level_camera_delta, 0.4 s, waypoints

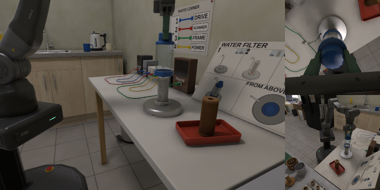R 82 -18 631, 0 100 0, -10 0 -99, 46. Camera 1033, 0 31 95, 100 -1 0

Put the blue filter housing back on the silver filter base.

R499563500500500500486
